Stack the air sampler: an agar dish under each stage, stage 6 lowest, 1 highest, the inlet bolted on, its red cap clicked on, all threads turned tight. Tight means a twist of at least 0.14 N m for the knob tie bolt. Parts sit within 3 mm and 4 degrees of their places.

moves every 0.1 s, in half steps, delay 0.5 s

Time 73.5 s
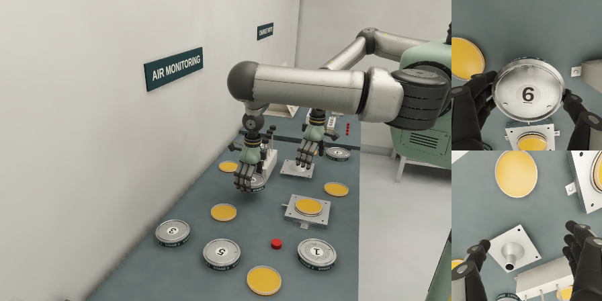C526 R586642535500600500430500428118t500432645i523567646m500567647r477567647e643536571 L528649498499600499558502581102t500563645i523448646m500443646r477448646e513543434

R520520606 L594504457e510514529
R518528605 L587504462e512514536
R518534602 L575502468
R517536591 L555500473
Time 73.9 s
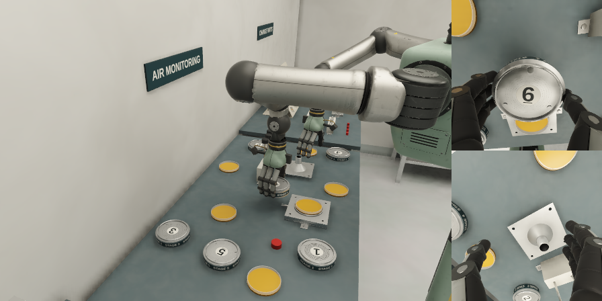C526 R592643560500600499430500428118t500432645i523567646m500567647r477567647e656537575 L548649487499600499558502582102t500563645i523448646m500443646r477448646e512544433

R516538575 L539500480498500499500
R512530556 L520500488
R509520536
R506508518
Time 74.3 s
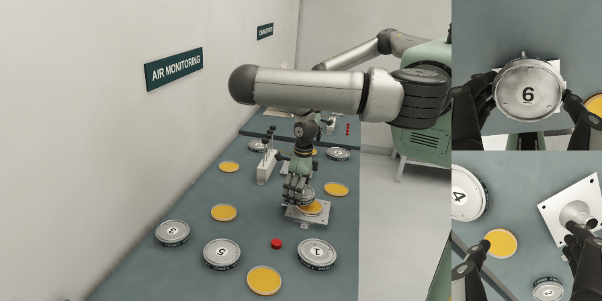C526 R595648583501600499430500428118t500432645i523567646m500567647r477567647e659540576 L567650478499600499558501581102t500563645i523448646m500443646r477448646e515547440

hold
hold
hold
hold
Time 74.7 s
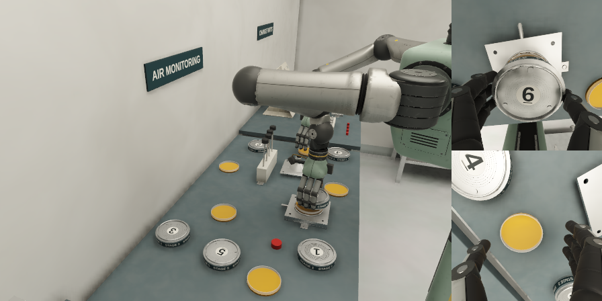C526 R599656598501600499430500428118t500431645i523567646m500567647r477567647e658545576 L573650475500600498558502581102t500563645i523448646m500443646r477448646e516548443

hold
R499498494
R498498493 L500498497
hold
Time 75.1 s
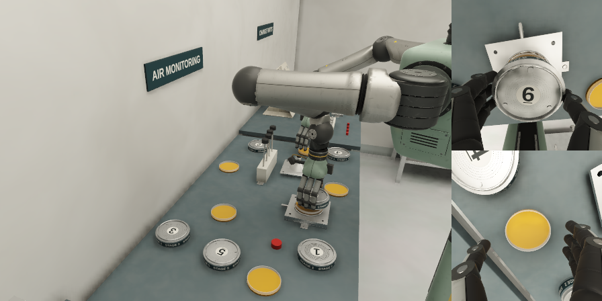C526 R599656600500600500430500428118t500431645i523567646m500567647r477567647e658545576 L573650475500600498558502581102t500563645i523448646m500443646r477448646e516548443

L500498497
hold
hold
L492510504
L485520506
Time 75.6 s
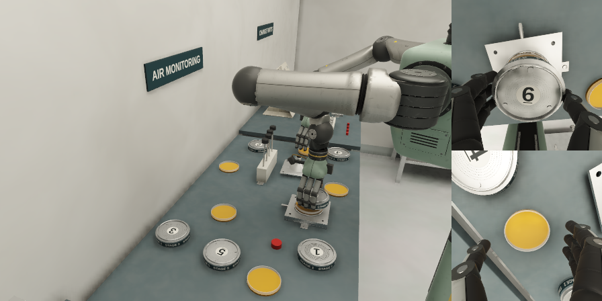C526 R599656599500600500430500428118t500431645i523567646m500567647r477567647e658545576 L573650475500600498558502581102t500563645i523448646m500443646r477448646e516548443

L487526503
L496524499
L500522497
L503518497
L503514497
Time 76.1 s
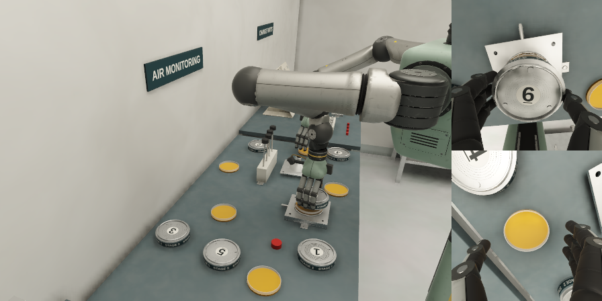C526 R599656599500600500430500428118t500431645i523567646m500567647r477567647e658545576 L572651476500600498558502581102t500563645i523448646m500443646r477448646e516549443

L501508498
L500504497
hold
hold
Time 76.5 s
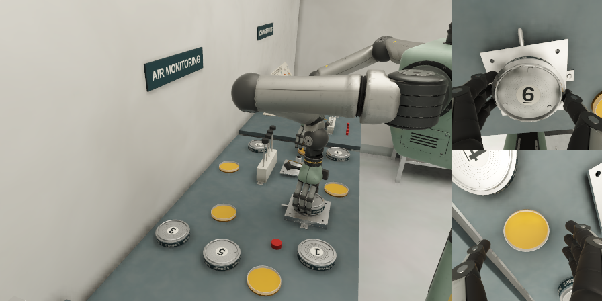C526 R599656599500600500430500428118t500431645i523567646m500567647r477567647e658545576 L571657476500600498558502581102t500563645i523448646m500443646r477448646e516554442

R500514497t500503500i500496500m500496500r500497500 L500500497499500502500t500488502i500506501m500507501r500506501
R498530496t500507500i500493500m500493500r500493500 Lt500501500i500500501m500500501r500500501
R498534496501500498500t500510500i500490500m500490500r500490500 Li500499500m500499500r500499500
R500528497t500510500i500489500m500489500r500489500 Lt500501500
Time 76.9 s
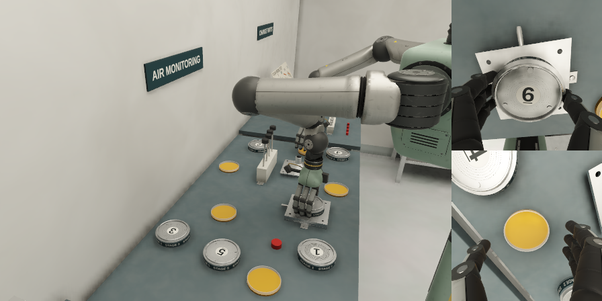C526 R599656599500600500430500428118t500431645i523567646m500567647r477567647e658545576 L571659476500600499558501581102t500563645i523448646m500443646r477448646e516554442

R500518497t500508500i500489500m500489500r500489500 Li500499500m500499500r500499500
R501512498t500506500i500488500m500488500r500488500 L501496498t500501500i500499500m500499500r500499500
Rt500505500i500488500m500488500r500488500 L501486498t500504500i500495500m500495500r500495500
R501502496t500506500i500488500m500488500r500488500 L501476498t500506500i500489500m500493500r500489500
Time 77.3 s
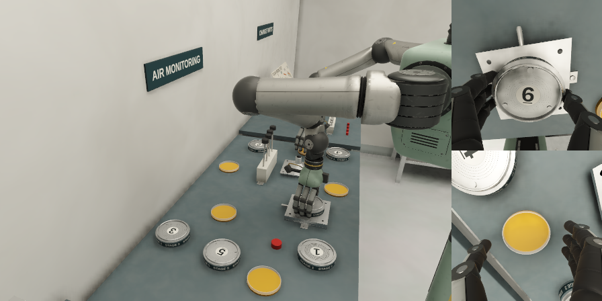C526 R598661599501600500430500428109t500436645i523562647m500562647r477562647e656548576 L571659476499600498558502581105t500564645i523446647m500442647r477447647e516554442

Rt500495500i500488500m500501500r500488500 L501466498t500507500i500487500m500490500r500487500
Rt500501500i500501500m500499500r500501500 L498458496t500504502i500487500m500491501r500486500
Rt500507501i500502500m500498500r500502500 L484462487t500504501i500489500m500492500r500489500
Rt500513501i500502500m500495500r500503500 L467468474t500503500
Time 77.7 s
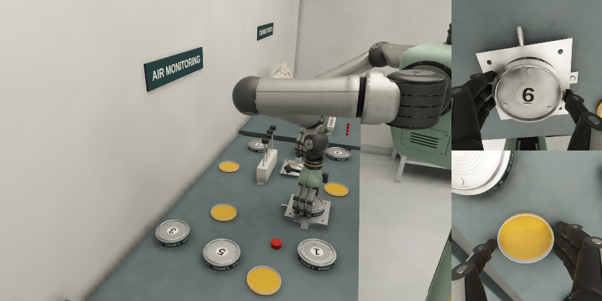C526 R598665599501600500430501428088t500444645i523549647m500550647r477549647e655550575 L571659476499600498558502581108t500566644i523445647m500440647r477445647e516554443

Rt500511501i500498500r500498500 L447474457501500498500i500497500
R499494494t500513500i500492500m500489500r500492500 L430478446501498498500e471472399
R499482489i500491500m500488500 L421480439
R498470480 L419482437t500501500
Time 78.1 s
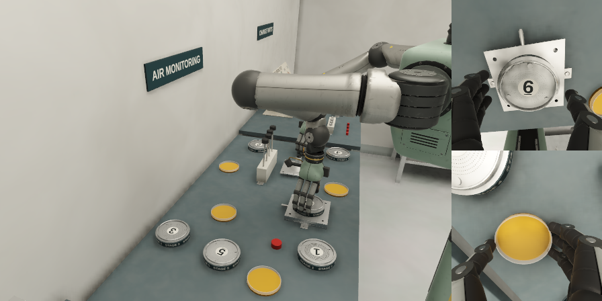C526 R598665599501600500430501428089t500441645i523542647m500548647r477541647e655551575 L570651476499600498558502581126t500573645i523431647m500429647r477430647e515548440

R496458461t500513500 L418488436500498500500
R492452440i500494499r500495499 L417492438502498501500
R490446423 L418500439502498501500
R488444410 L417506438e515500399
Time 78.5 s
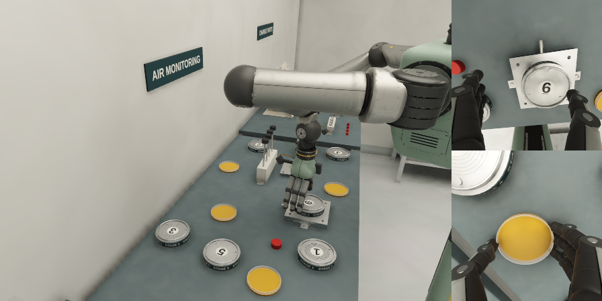C526 R598665599501600500430501428085t500445645i523543647m500548646r477543647e655550575 L560647469500600498558502582126t500575645i523426647m500426647r477425647e510544426

R487446405 L417512438
R486454403 L419516442500498500500
R485460401 L419518442
R487468399e471482492 L421518441
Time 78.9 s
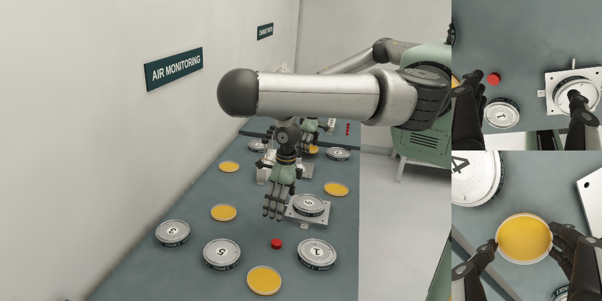C526 R597656589501600500430501428085t500444645i523542647m500547647r477542647e659544576 L540644454500600499557501582126t500576645i523426647m500426647r477426647e509542393

R485476395 L419520442502498501500
R483482394 L419518445e519502461
R485492395 L428512452e509500479
R483502394 L437510460e505510484
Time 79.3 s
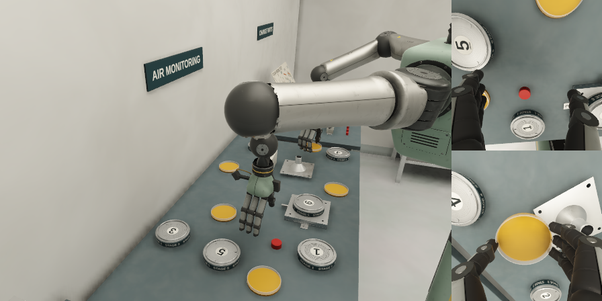C526 R593645568501600501430501428085t500444645i523542646m500547647r477542647e658540576 L521647442500600499555500583126t500576645i523426647m500426647r477426647e514544374

R482510392 L456506469
R479512396 L471502479500498503500
R476512396497500500500 L485498490
R475514395
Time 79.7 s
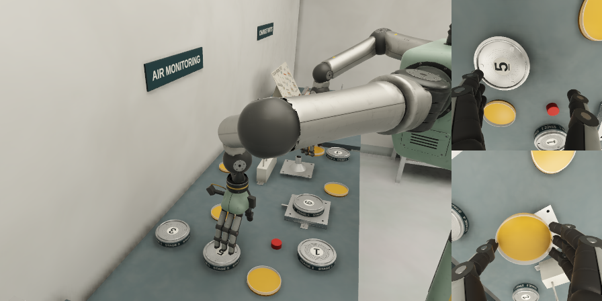C526 R589641546501600501430501428085t500444645i523542646m500547647r477542647e648538573 L504651430501600500555499584126t500576645i523426647m500426647r477426647e518546365

R472514398e420520446
R470514401e421514439
R470510401e423512433
R470508401e425494421 Le496502505
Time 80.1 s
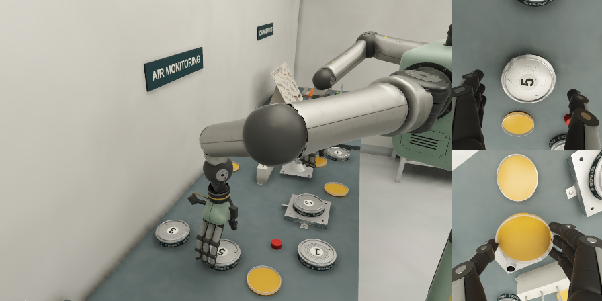C526 R585643523501600501430501428085t500444645i523542646m500547647r477542647e632542566 L494653424500600500554500584126t500576645i523426647m500426647r477426647e519547362

R473508409e435490422
R477504420
R484498441
R493502461
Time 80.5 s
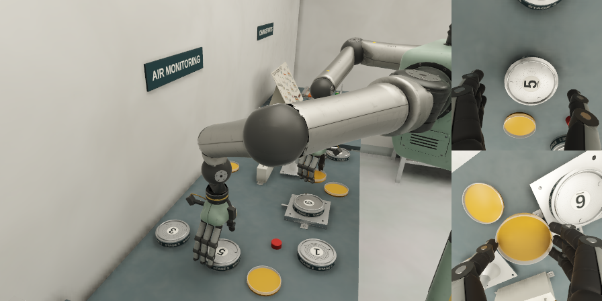C526 R578647500501600500430501428085t500444645i523542646m500547647r477542647e615545552 L494653424500600500554500584126t500576645i523426647m500426647r477426647e519546363

R497500482
hold
R503498500
hold
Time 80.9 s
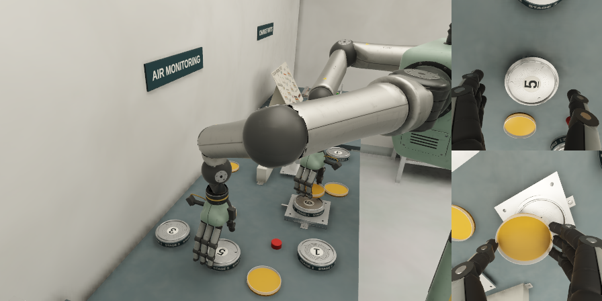C526 R571648481501600500430501428085t500445645i523542646m500547647r477542647e603545538 L494653424500600500554500584126t500576645i523426647m500426647r477426647e519547362

hold
hold
hold
R505500504 L504496501
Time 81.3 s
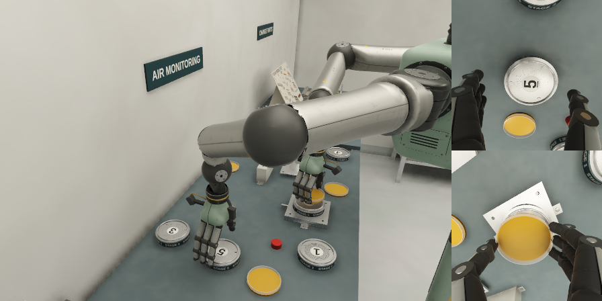C526 R570648478501600500430500428085t500445645i523542646m500547647r477542647e602546536 L494653424500600500554500584126t500576645i523426647m500426647r477426647e519547363

hold
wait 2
R498510496
R495522493500500497500
R497522497
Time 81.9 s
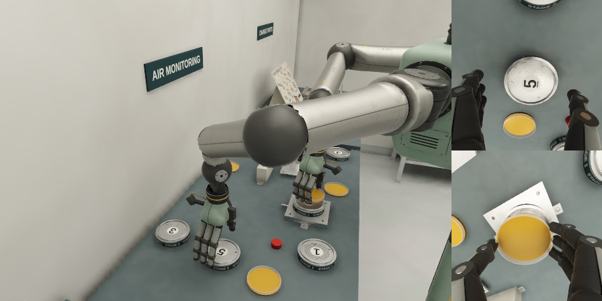C526 R570649478501600500430500428085t500445645i523542646m500547647r477542647e602546537 L494653424500600500554500584126t500576645i523426647m500426647r477426647e519547362

R500516500500500500500
R503512500
R504508498 L504498501
R503506500
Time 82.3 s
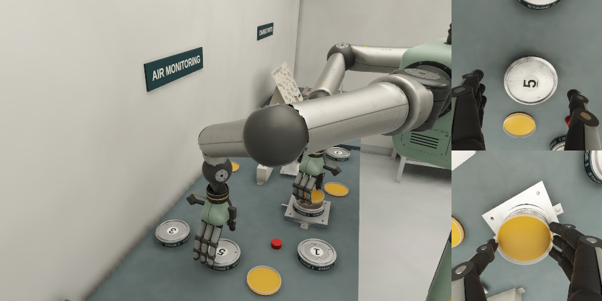C526 R570651478501600500430501428085t500445645i523542646m500547647r477542647e601548535 L494653424500600500554500584126t500576645i523426647m500426647r477426647e519547362

R503506500
hold
hold
R503500503t500510501i500496500m500493500r500496500 L509518505497500500500t500498500i500502500m500502500r500502500
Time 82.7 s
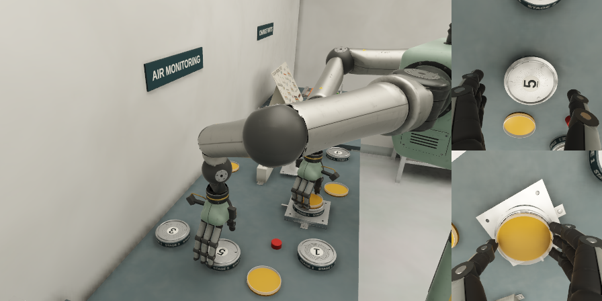C526 R569654478502600500430501428085t500444645i523542646m500547647r477542647e601550535 L494653424500600500554500584126t500576645i523426647m500426647r477426647e519547363

Rt500503500i500499500m500498500r500499500 L517538508t500494500i500505500m500505500r500506500
Rt500499500i500501500m500501500r500501500 L512542507t500491500i500508500m500508500r500509500
L504536501t500490500i500510500m500510500r500510500
R503498500t500499500i500501500m500501500r500501500 L501526498t500490500i500511500m500511500r500510500
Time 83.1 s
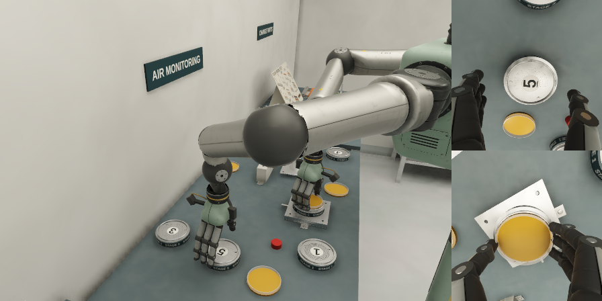C526 R569655478501600500430501428085t500444645i523542646m500547647r477542646e601550535 L494653424500600500554500584126t500576645i523426647m500426647r477426647e519547363

R503496500t500499500i500501500m500501500r500501500 L501514498t500492500i500511500m500511500r500510500
R503492500t500497500i500503500m500503500r500503500 L503504500t500493499i500510499m500511499r500510499
R503484500t500495500i500509500m500506500r500509500 L503500500t500506500i500510500m500499500r500510500
R503476500t500494500i500514500m500509500r500514500 Li500511499r500510499
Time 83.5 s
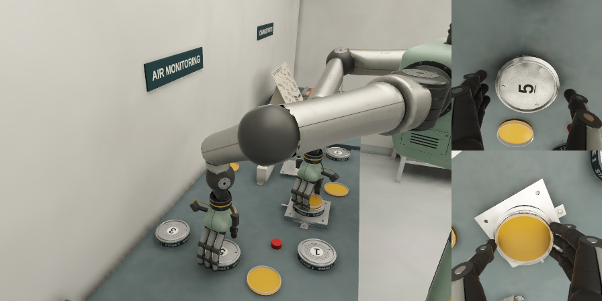C526 R569655478501600500430501428088t500443645i523543646m500548647r477543646e601550535 L496662426500600499554501584115t500567645i523434647m500434647r477435647e517549367

R504470501t500493500i500515500m500511500r500515500 L503498500t500496501i500499500m500503501r500499500
R511462512t500491500i500514500m500512500r500514500 Lt500483502i500500501m500509501r500499500
R521456525t500491500i500511500m500511500r500512500 Lt500473503i500501501m500513501r500501501
R535456539m500506500e530466545 Lt500476502i500507501m500512501r500507501
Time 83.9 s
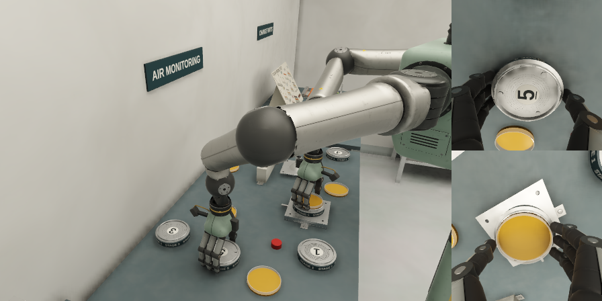C526 R569653478502600500430501428092t500440645i523546647m500551647r477546646e601549535 L496664425500600499554501584105t500564645i523446647m500441646r477446647e517550367

R551464554t500498500i500504500e541454554 L504496501t500477501i500513500m500516500r500512500
R562484563t500502500e549466557 L509484505m500518501r500513500
R567504567502500501500e555488562 L520472511t500479501
R568520565e556508558 L540462524t500478501i500512500m500517501
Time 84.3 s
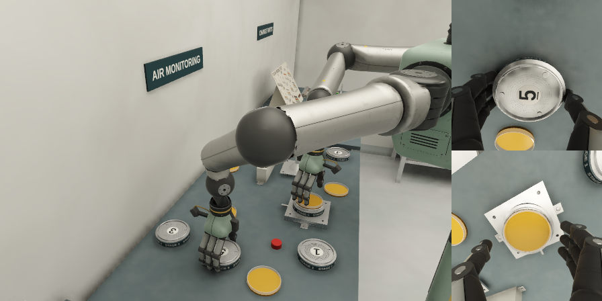C526 R571647479501600500430501428112t500433645i523562647m500563647r477561647e602546537 L496664425500600499554501584103t500563645i523446647m500442647r477446647e517550367

R569528564e558514555 L558456539
R567536560e558518549 L572454551
R566540556 L583454557
R560538546 L587458560e477484551
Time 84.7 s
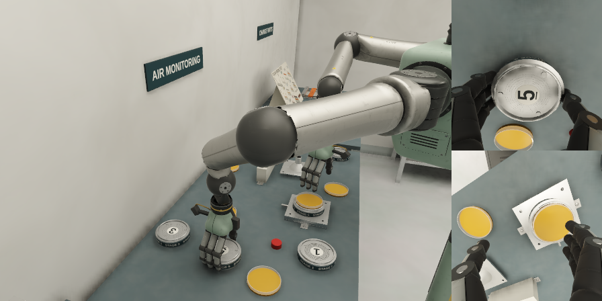C526 R582641491501600500430501428118t500431645i523567647m500567647r477567647e611538548 L497662426500600499554501584102t500562645i523447647m500442646r477447647e517550367

R552532537 L587462560498500499500e476482565
R541526526 L592470561e473484578
R527518517 L592478561e475490588
R514508509 L593484560e479494599
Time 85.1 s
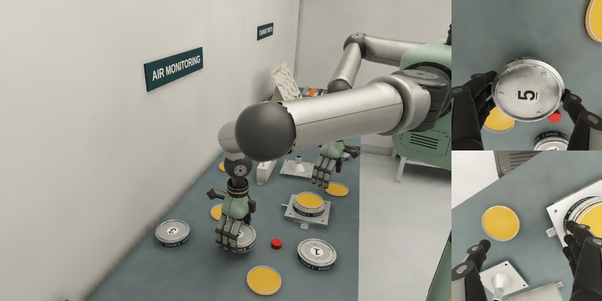C526 R598649506501600500430501428117t500432645i523567647m500567647r477567647e627542563 L512652436499600499554501584102t500562645i523447647m500442647r477447647e515548370

L597490558e484500608
L598492556e491504613
L597490555e500504618
R503498500 L596490557e509496626
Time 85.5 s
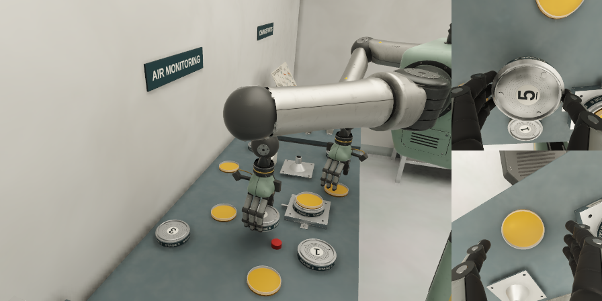C526 R606655512501600500430501428117t500432645i523567647m500567647r477567647e635545568 L531646449499600499554502584102t500562645i523447647m500442647r477447647e510544386

L594492558e521482633
L587496555e530480625
R503500500499500502500 L573500544e530494596
L557500531
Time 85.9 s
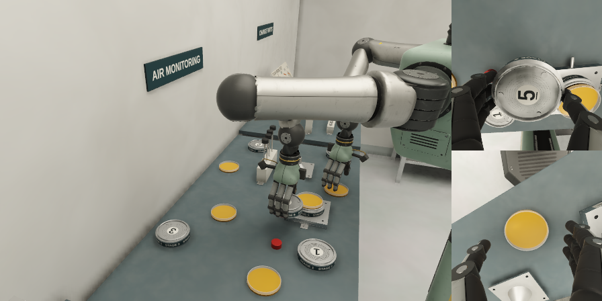C526 R606656513501600500430501428117t500432645i523567647m500567647r477567647e635546568 L552644461499600499554501584102t500562645i523447647m500442647r477447647e508545411

L542500518
L521498509
hold
hold
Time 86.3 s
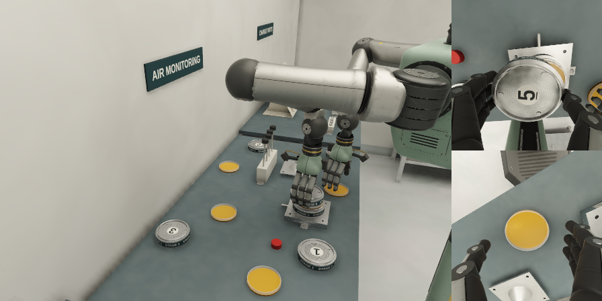C526 R607655513501600500430500428117t500432645i523567647m500567647r477567647e636545568 L570644472499600499554501584102t500562645i523447647m500442647r477447647e514542438

hold
hold
hold
R500498497 L500500497
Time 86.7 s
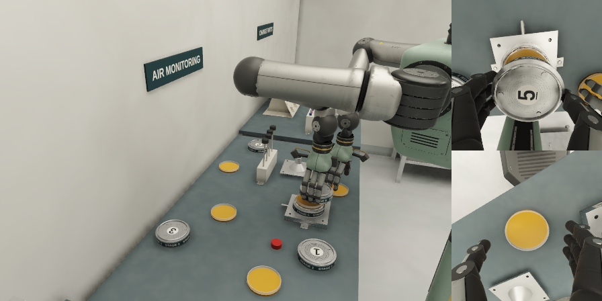C526 R607656513500600500430500428117t500432645i523567647m500567647r477567647e636546568 L575644475499600499554501584102t500562645i523447647m500442647r477447647e517543444

hold
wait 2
L486508504
L473520511
R501500498 L478526508
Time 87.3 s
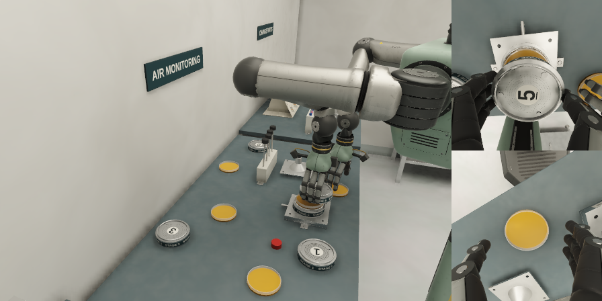C526 R607655513500600500430500428117t500432645i523567647m500567647r477567647e636546568 L575644475500600499554501584102t500562645i523447647m500442647r477447647e516543444

L493526502
L501522498
L503518497
L501512498
